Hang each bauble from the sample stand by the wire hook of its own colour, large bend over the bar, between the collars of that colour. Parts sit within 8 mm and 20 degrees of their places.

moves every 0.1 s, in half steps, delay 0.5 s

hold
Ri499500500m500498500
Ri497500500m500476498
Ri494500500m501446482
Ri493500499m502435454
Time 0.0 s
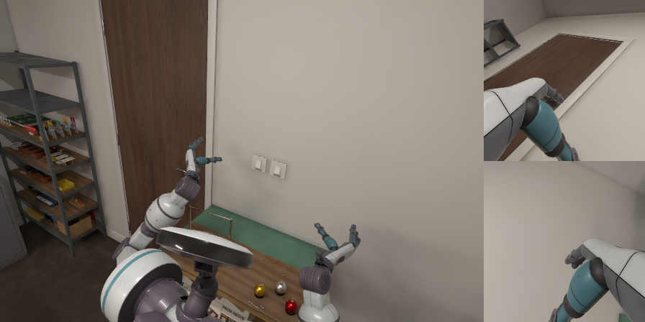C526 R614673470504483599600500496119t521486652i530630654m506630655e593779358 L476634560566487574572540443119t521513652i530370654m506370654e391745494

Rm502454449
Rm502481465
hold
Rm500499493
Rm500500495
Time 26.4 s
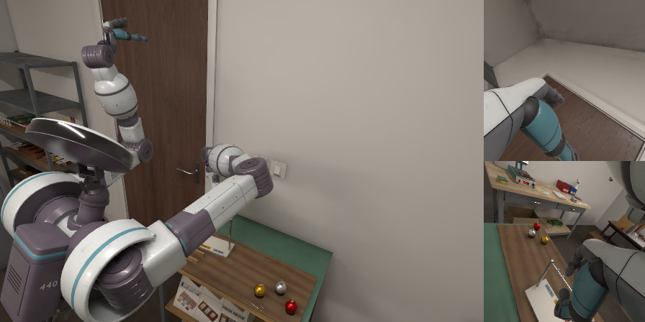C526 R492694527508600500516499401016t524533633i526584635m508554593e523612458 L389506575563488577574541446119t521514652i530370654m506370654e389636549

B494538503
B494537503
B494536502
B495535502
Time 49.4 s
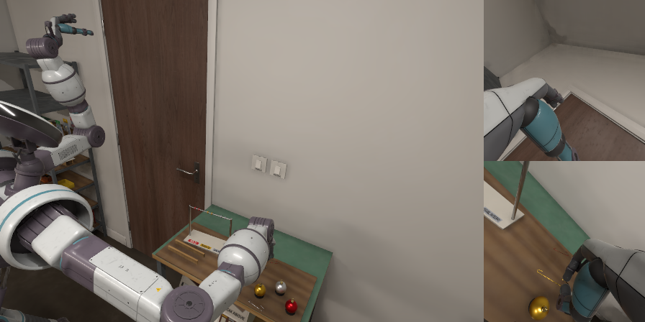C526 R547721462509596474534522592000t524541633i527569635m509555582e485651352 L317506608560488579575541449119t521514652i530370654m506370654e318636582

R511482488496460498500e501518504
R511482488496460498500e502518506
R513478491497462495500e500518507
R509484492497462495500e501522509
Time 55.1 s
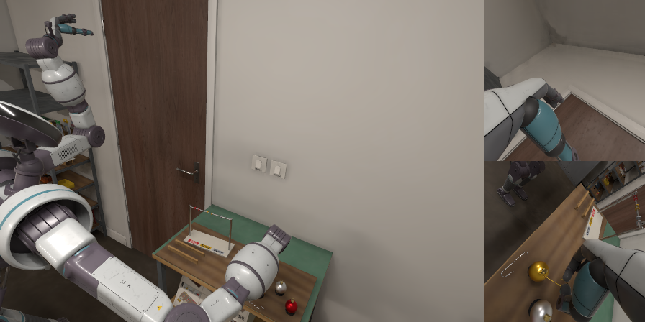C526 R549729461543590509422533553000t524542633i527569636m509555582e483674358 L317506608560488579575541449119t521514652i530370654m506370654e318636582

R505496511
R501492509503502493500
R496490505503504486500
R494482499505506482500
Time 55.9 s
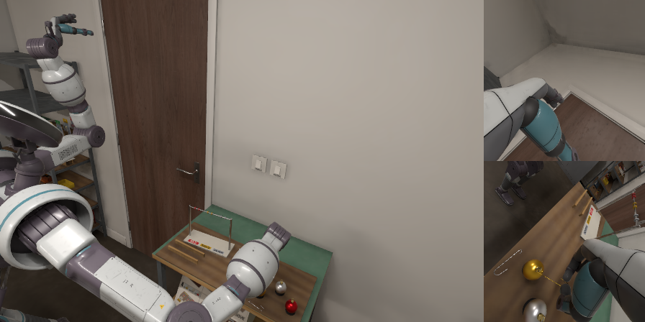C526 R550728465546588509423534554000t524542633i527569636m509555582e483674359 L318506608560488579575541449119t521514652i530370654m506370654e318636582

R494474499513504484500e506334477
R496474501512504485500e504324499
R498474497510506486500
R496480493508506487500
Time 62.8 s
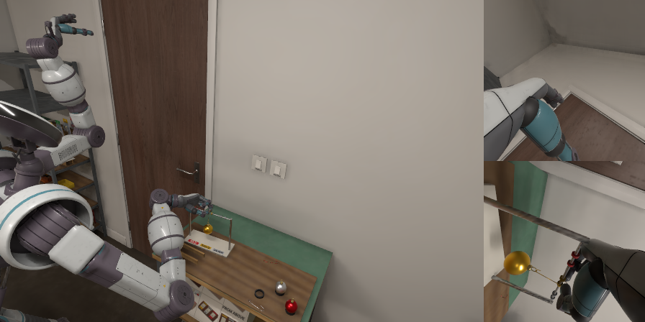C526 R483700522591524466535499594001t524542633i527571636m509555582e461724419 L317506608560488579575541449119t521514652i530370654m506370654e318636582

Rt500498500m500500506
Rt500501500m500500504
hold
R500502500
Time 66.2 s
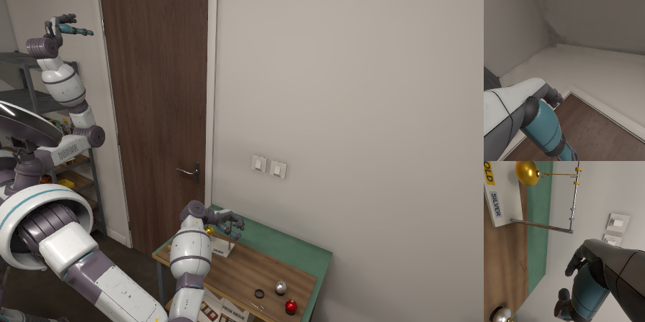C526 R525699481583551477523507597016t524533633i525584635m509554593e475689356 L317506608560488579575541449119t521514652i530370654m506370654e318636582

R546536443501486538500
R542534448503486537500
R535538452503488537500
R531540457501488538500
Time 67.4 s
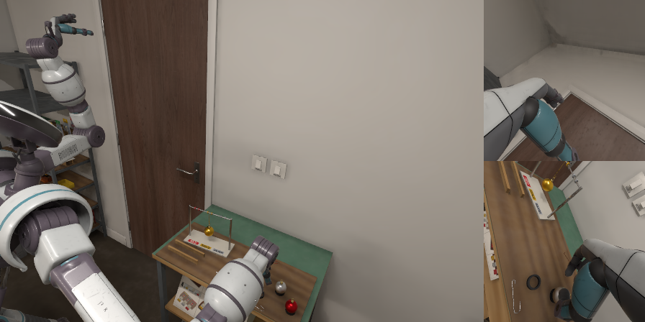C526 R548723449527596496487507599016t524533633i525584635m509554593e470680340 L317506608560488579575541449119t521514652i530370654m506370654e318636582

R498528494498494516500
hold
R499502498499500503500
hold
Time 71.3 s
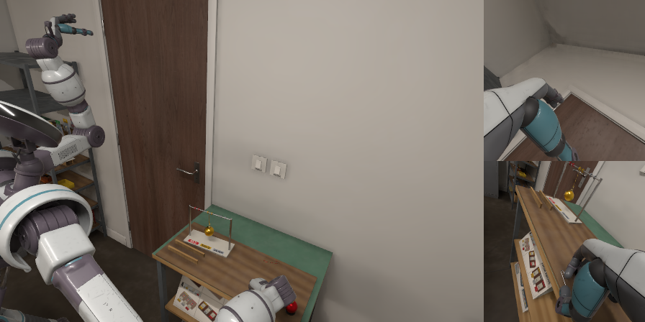C526 R537751439492600499475499597006t524538633i527576635m509554593e468689344 L317506608560488579575541449119t521514652i530370654m506370654e318636582

R501506497t500503501i500496501
Rt500503501i500496501
R502508499t500504500
Rt500504500
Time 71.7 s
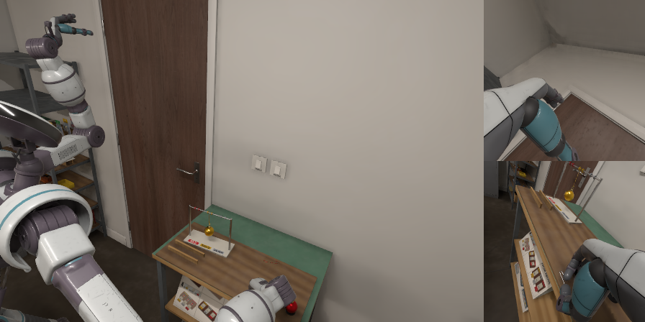C526 R537751439493600499475499597000t524542632i528570635m509554593e468689344 L317506608560488579575541449119t521514652i530370654m506370654e318636582

Rt500504500
Rt500504500
Rt500501500
Ri500498499m500500499
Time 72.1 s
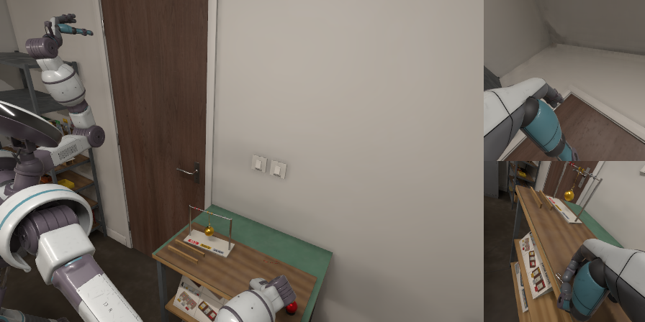C526 R537751439493600499475499597000t524545633i528566635m509554593e468689344 L317506608560488579575541449119t521514652i530370654m506370654e318636582

Rt501502499i501497499m500499496
hold
Rm500500496
Ri500498499m500500496
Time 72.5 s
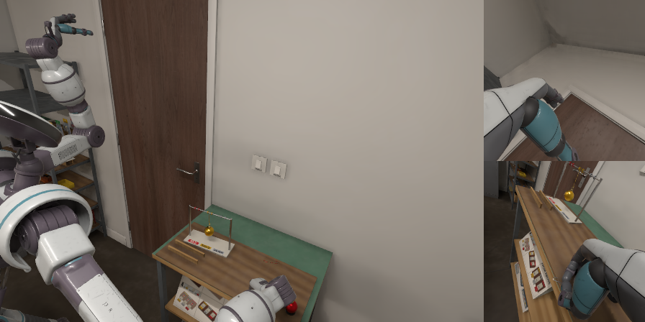C526 R537751439493600499475499597000t524548633i528565635m509554593e468689344 L317506608560488579575541449119t521514652i530370654m506370654e318636582

R499506498m500500496
Rm500500496
hold
Rm500501497
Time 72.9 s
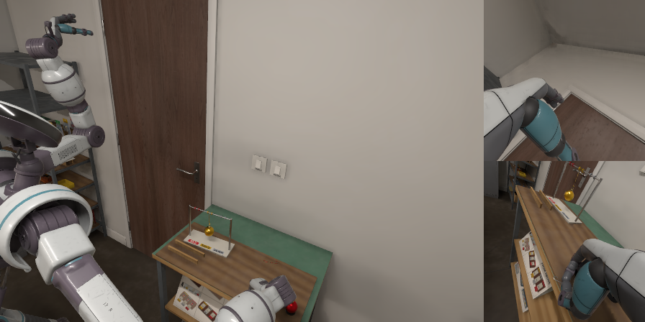C526 R537751439493600499475499597000t524548633i528564635m509554589e468689344 L317506608560488579575541449119t521514652i530370654m506370654e318636582

hold
R493506504500506500500
R481506515500514500500
R471504525501522502500
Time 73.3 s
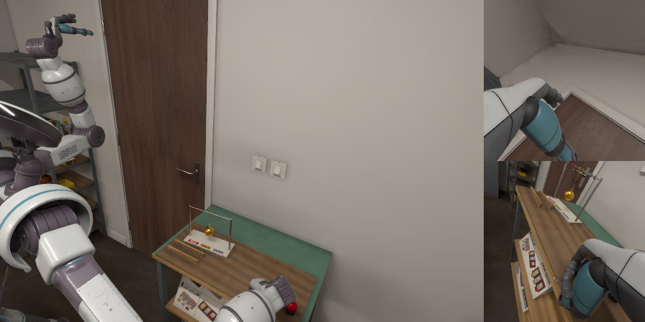C526 R537751439493600499475499597000t524548633i528564634m509554584e468689344 L317506608560488579575541449119t521514652i530370654m506370654e318636582

R464504529501524502500
R462504530500526500500
R462504530500526500500
R462504530500526500500
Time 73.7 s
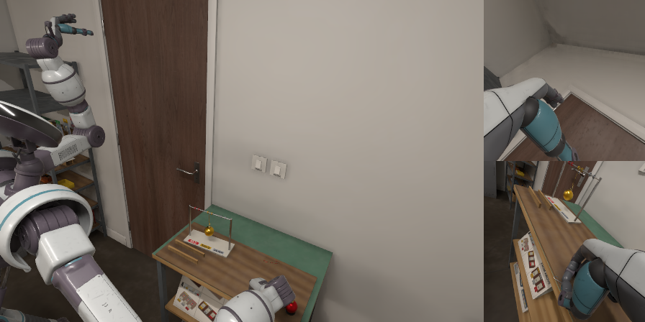C526 R536751440492600499479499598000t524548632i528564634m509555582e467690342 L317506608560488579575541449119t521514652i530370654m506370654e318636582

R467504530501524502500
R472504523503518501500
R485504513502510499500
hold
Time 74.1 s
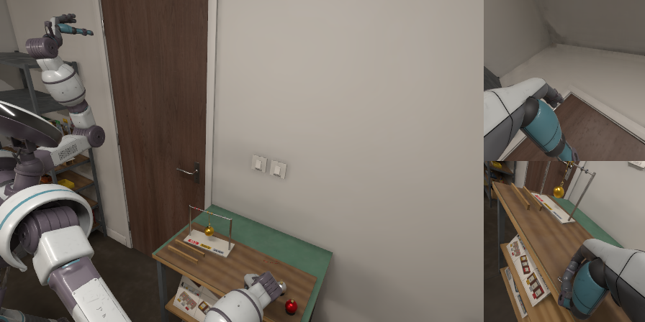C526 R528751446492600500497499600000t524549632i528564634m509555582e462691338 L317506608560488579575541449119t521514652i530370654m506370654e318636582

hold
R500500500
hold
hold
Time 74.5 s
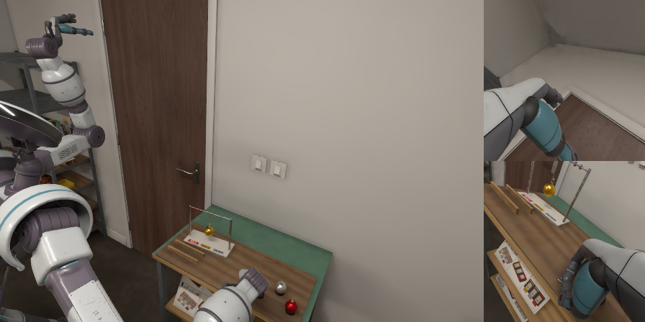C526 R523751451492600502509499600000t524549632i528564634m509555582e460693336 L317506608560488579575541449119t521514652i530370654m506370654e318636582

hold
hold
Rt501499500i500501500m500500502
Rt500492501i498510501
Rt500486501i498517501m500499509
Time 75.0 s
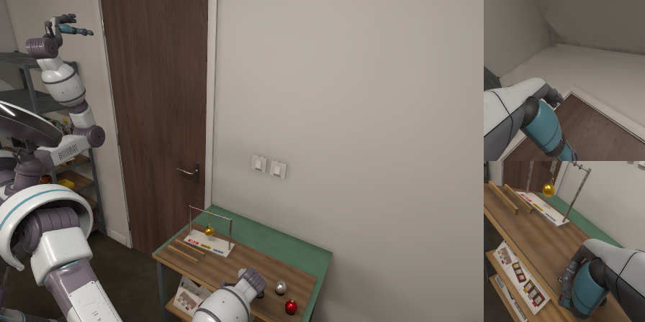C526 R523751451492600502510499599000t524548633i528564635m509555582e459693335 L317506608560488579575541449119t521514652i530370654m506370654e318636582

Rt500486502i498517500m500500509
Rt500488502i498513500m500500507
Rt500491501i499507500
Rt500493500i500501500
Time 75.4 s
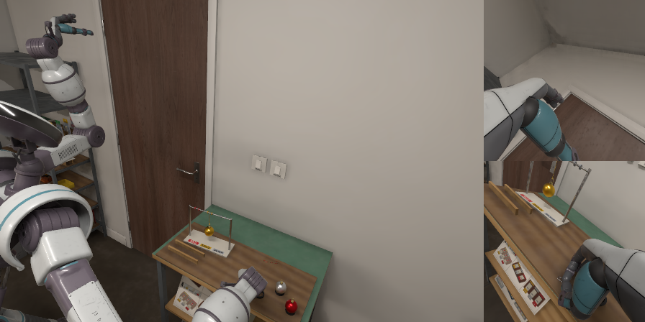C526 R523751451492600502510499599000t524548633i528565635m509555582e459693335 L317506608560488579575541449119t521514652i530370654m506370654e318636582

Ri500498500
Rt500499500i500499500
Rt500504499i500498499m500500498
Rm500499496
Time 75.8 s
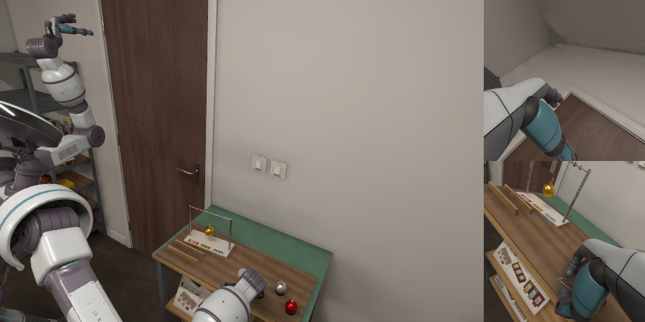C526 R523751451492600502510499599014t524535633i526584635m509554592e459693335 L317506608560488579575541449119t521514652i530370654m506370654e318636582

hold
Rt500502500i500499500m500500496
R500488500m500500496
R500472500t500502500i500499500m500500496
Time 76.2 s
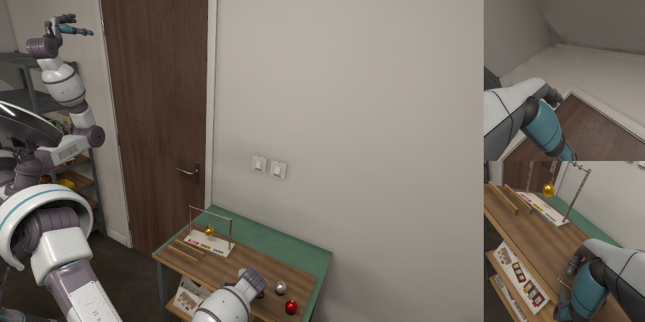C526 R523751451492600502510499599020t524530633i525585635m509554592e459693335 L317506608560488579575541449119t521514652i530370654m506370654e318636582

R506460491500496500500t500499501i500501501m500501506
R514460478501490502500m500501508
R516472477
R508488487498496501500
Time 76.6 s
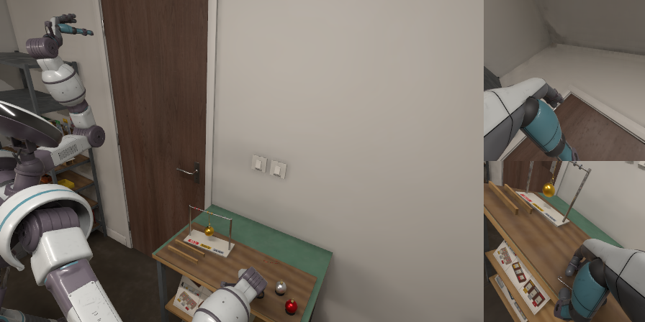C526 R523751451492600502510499599014t524534632i526583634m509554587e459693335 L317506608560488579575541449119t521514652i530370654m506370654e318636582

hold
hold
R504494492500498500500
R507486486500494500500
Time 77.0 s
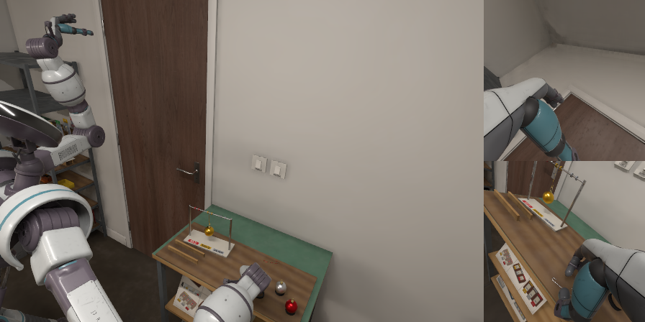C526 R525743448492600502506498600015t524533633i526584635m509554593e460690334 L317506608560488579575541449119t521514652i530370654m506370654e318636582

R509484482500492500500
R509486484500494500500
R506492491
hold
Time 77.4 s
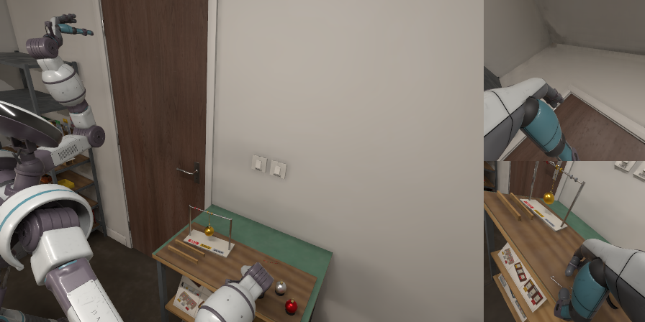C526 R525742447492600501505499600015t524533633i526584635m509555593e460689334 L317506608560488579575541449119t521514652i530370654m506370654e318636582

R500500500
hold
hold
hold
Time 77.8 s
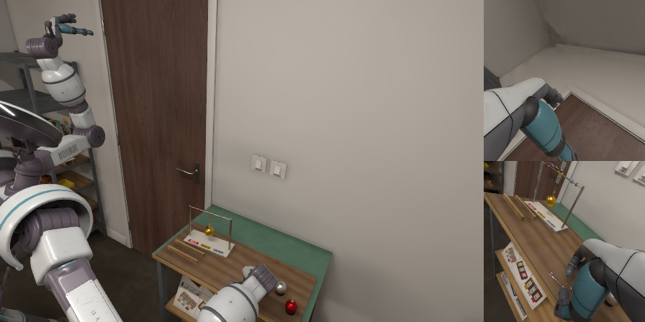C526 R527739444492600501501499600016t524533633i526584635m509555593e461688334 L317506608560488579575541449119t521514652i530370654m506370654e318636582

R508502497500506500500
R514502493500510500500
R512502492500508500500
hold
R502500499
hold
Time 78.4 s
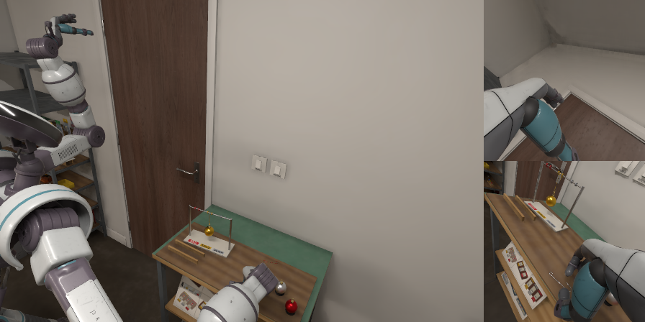C526 R528739444492600501502499600016t524533633i526584635m509555593e461688334 L317506608560488579575541449119t521514652i530370654m506370654e318636582

R501502502
R506516513
R514530524
R518540531499502498500
R517540532
R510536522502500499500
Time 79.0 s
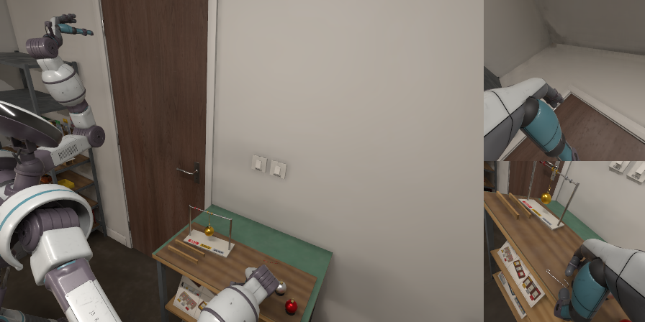C526 R529739443492600502505499600016t524533633i526584635m509555593e460689333 L317506608560488579575541449119t521514652i530370654m506370654e318636582

R505526511
R499516503
hold
hold
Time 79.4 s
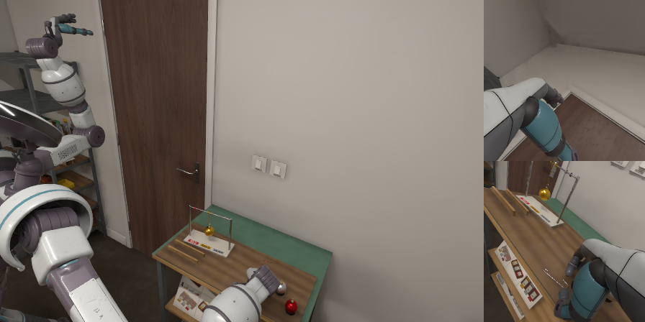C526 R532745447492600501506499600016t524533633i526584635m509555593e463689337 L317506608560488579575541449119t521514652i530370654m506370654e318636582

hold
hold
R500502500
R500504500
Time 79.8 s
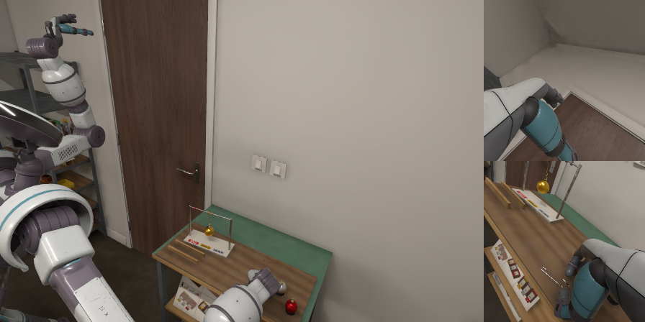C526 R533751450492600502506499600016t524533633i526584635m509555593e464691340 L317506608560488579575541449119t521514652i530370654m506370654e318636582

R500506500
R500508500
hold
hold
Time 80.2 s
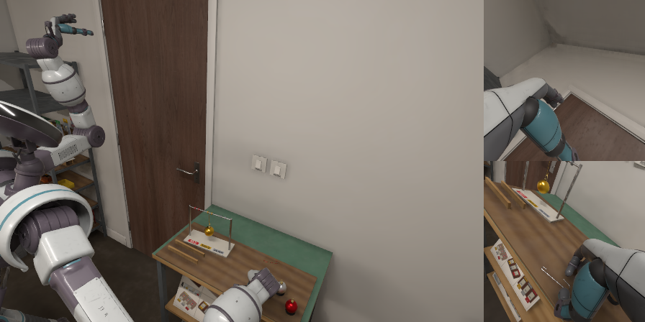C526 R533751450492600502506499600016t524533633i526584635m509555593e464691340 L317506608560488579575541449119t521514652i530370654m506370654e318636582

Rt500499501
hold
Rt499499501
Ri499500501
Rt500501501i500499501
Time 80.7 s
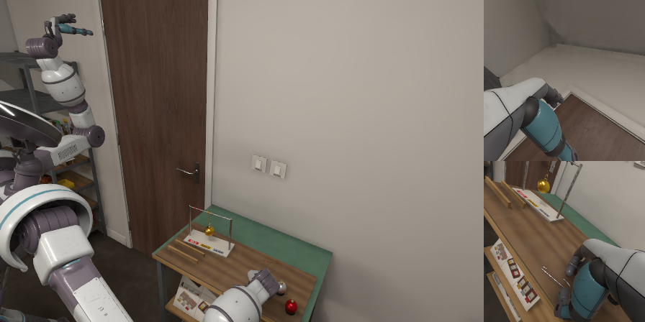C526 R533751450493600502506499600016t524533633i526583635m509555593e464692340 L317506608560488579575541449119t521514652i530370654m506370654e318636582

Rt500505500i501495500
hold
Ri500495500
R499508498i500496501
Ri500496501
Rt500502501i501496501
Rt500503501i501496501
Rt500503501i500496501
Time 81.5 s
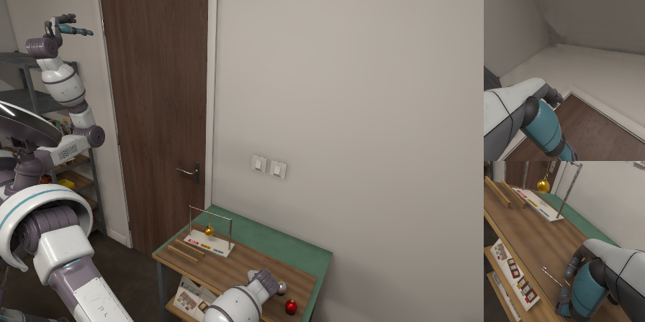C526 R533751450493600502506498600009t524537633i526579635m509555593e464692340 L317506608560488579575541449119t521514652i530370654m506370654e318636582

R502510499t500504500i500495500
Rt500504500i500495500
R500508500i501496500
Rt500500499i500499499m500500499
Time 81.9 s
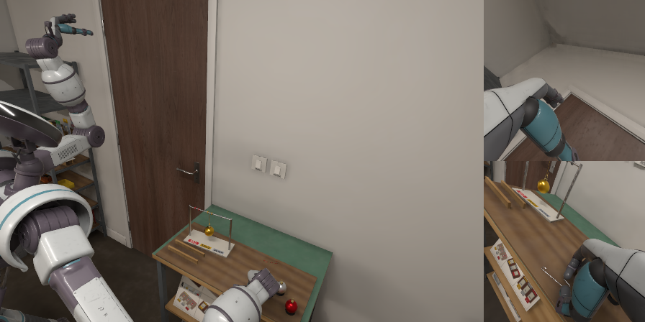C526 R533751450493600502506498600005t524539633i527574635m509555593e464692340 L317506608560488579575541449119t521514652i530370654m506370654e318636582

Rt500502498i500498498m500499496
Rt500502499
Rm500500496
R501508497m500500496
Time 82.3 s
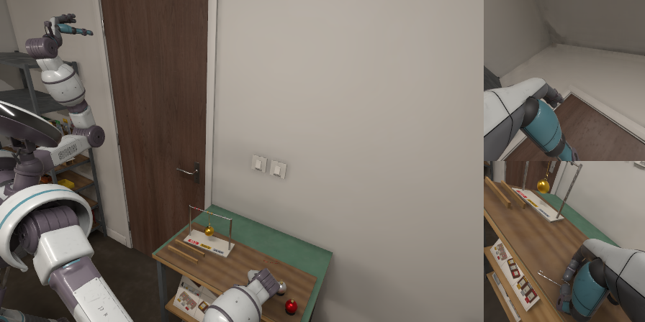C526 R533751450493600502506498600000t524542633i527570636m509555593e464692340 L317506608560488579576541449119t521514652i530370654m506370654e318636582

hold
Rm500500496
hold
hold
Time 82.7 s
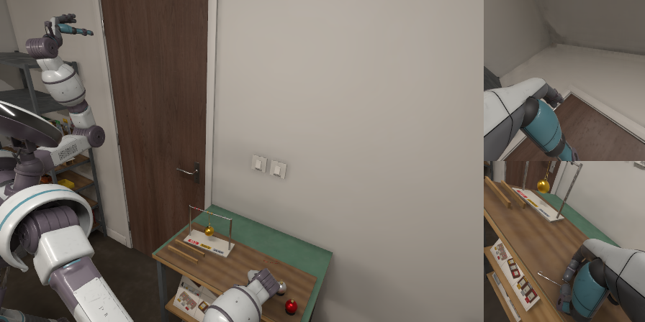C526 R533751450493600502506498600000t524541632i527570635m509554589e464692340 L317506608560488579575541449119t521514652i530370654m506370654e318636582

R503478501499498498500m500501498
R506456501498494497500
R515448504497484492500
R522458507497472488500
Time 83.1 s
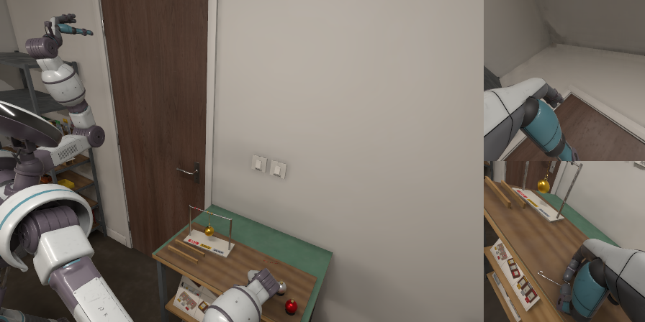C526 R533751450493600502506498600000t524542632i527570635m509554584e464692340 L317506608560488579575541449119t521514652i530370654m506370654e318636582

R528464510496466483500
R531466510495464482500
R533470509494466484500
R533470509494466484500
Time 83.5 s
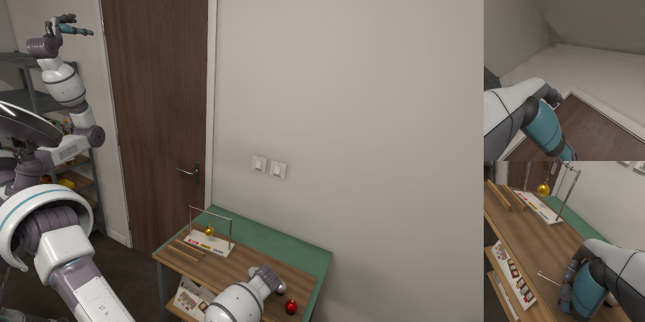C526 R534745450494600501503499600001t524541633i527570635m509555582e465690340 L317506608560488579575541449119t521514652i530370654m506370654e318636582

R533474509493466483500
R536474510495464482500
R539476512496464483500
R542478513494466484500
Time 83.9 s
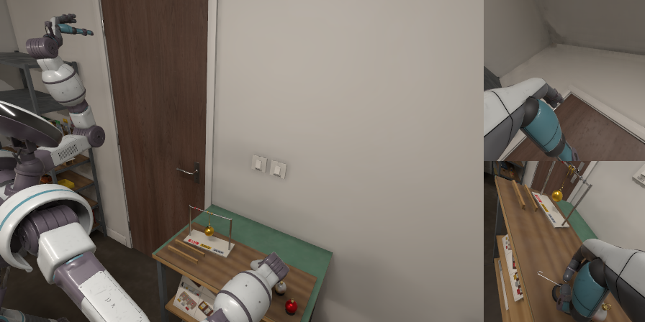C526 R541738452507600498478503598001t524541633i527570635m509555582e471684344 L317506608560488579575541449119t521514652i530370654m506370654e318636582

R543480514493466483500
R548478514495466482500
R553478515495466482500
R559478516493466483500
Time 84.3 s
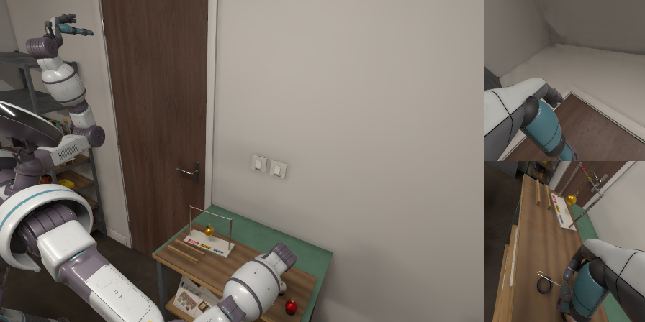C526 R549732453519598498455510589001t524541633i527570635m509555582e477679351 L317506608560488579576541449119t521514652i530370654m506370654e318636582

R571482520493466483500
R579490521494470484500
R573502519497478488500
R556510515496486491500
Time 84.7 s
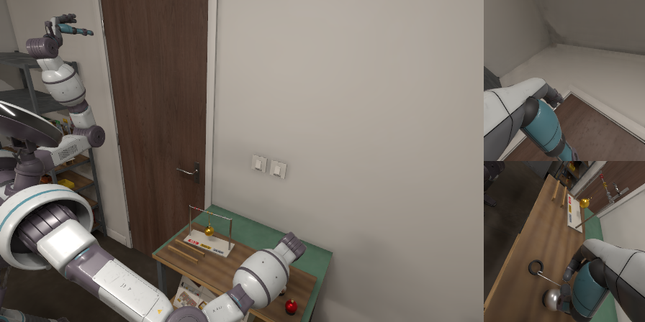C526 R560727456533594502434521573001t524541633i527570635m509555582e484679364 L317506608560488579575541449119t521514652i530370654m506370654e318636582

R532510508
hold
hold
hold
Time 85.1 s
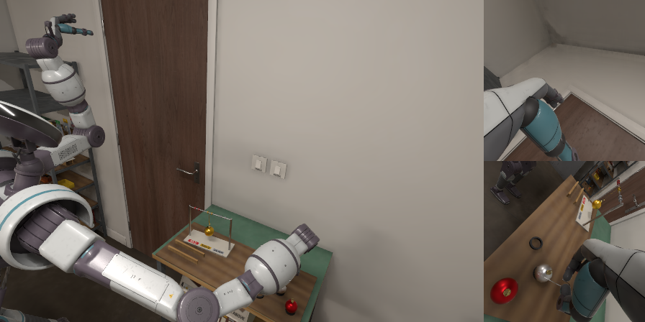C526 R576725460541591508423530556001t524541633i527570635m509555582e489679381 L317506608560488579575541449119t521514652i530370654m506370654e318636582

hold
hold
R482512509501506494500
R464520515502512492500
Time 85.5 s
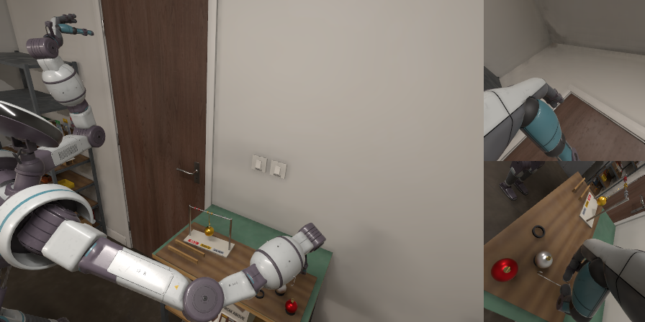C526 R580726461542590508422532554001t524541633i527570635m509555582e490679386 L317506608560488579575541449119t521514652i530370654m506370654e318636582

R456520517502510492500
R465510516
R477508513
R488506508
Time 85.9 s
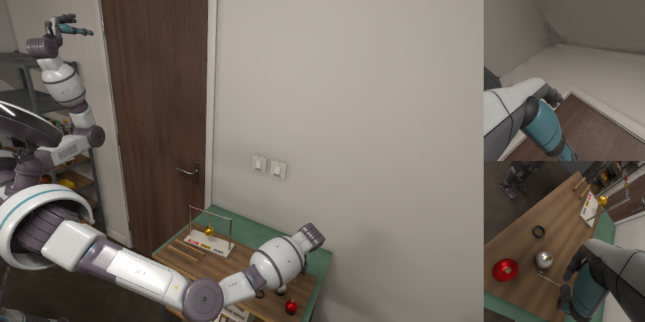C526 R580726462543590508423532554001t524541633i527570635m509555582e490679386 L317506608560488579575541449119t521514652i530370654m506370654e318636582

R496504505
R502500503
R504498507501498502500
R504498509
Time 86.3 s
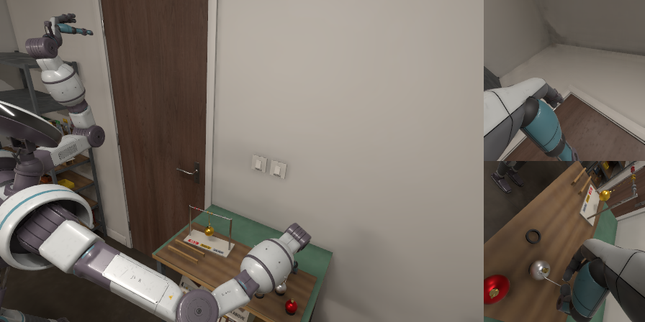C526 R572730465548588506427536559001t524541633i527570635m509555582e487682377 L317506608560488579575541449119t521514652i530370654m506370654e318636582

R505498511
R505496511499502498500
R503492508500504493500
R498488504504504488500
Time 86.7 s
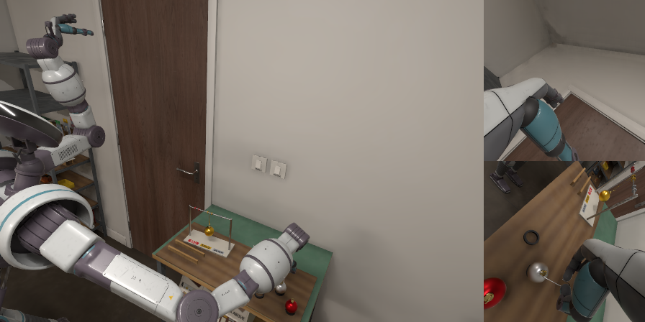C526 R572730466548588506427536559001t524541633i527570635m509555582e487682378 L317506608560488579575541449119t521514652i530370654m506370654e318636582

R494482499506506484500
R497478495509506482500
R494472492513508477500
R493466490517510472500t501502499i500499500
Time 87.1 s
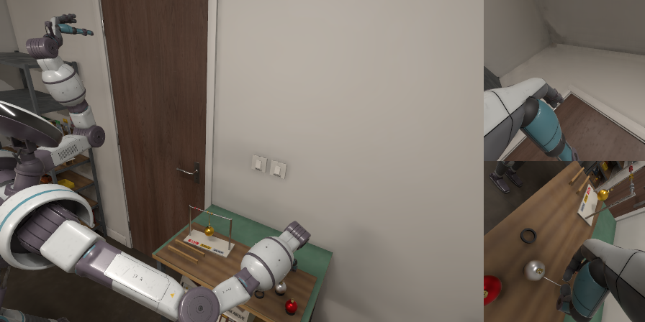C526 R573729468548588506427536559001t524541633i527570635m509555582e487683381 L317506608560488579575541449119t521514652i530370654m506370654e318636582

R493460490519512471500e478466414
R495456489520512472500e480458420
R493460490518510476500t501503499i501497499
R493470493515508480500
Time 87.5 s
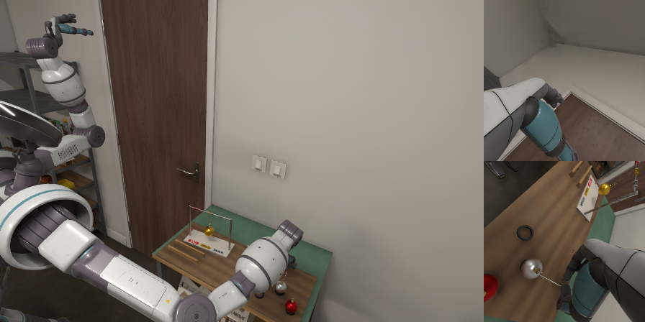C526 R572724468561579508436542565001t524541633i527570635m509555582e485681369 L317506608560488579575541449119t521514652i530370654m506370654e318636582

R498484497510506486500
R501496497504502495500
R502500499
hold
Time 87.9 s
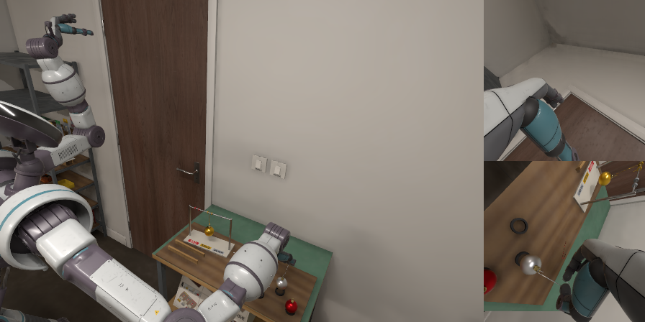C526 R572715466576564511451544575000t525542633i527570635m509555582e481673354 L317506608560488579575541449119t521514652i530370654m506370654e318636582

hold
hold
R500498500
R500498500
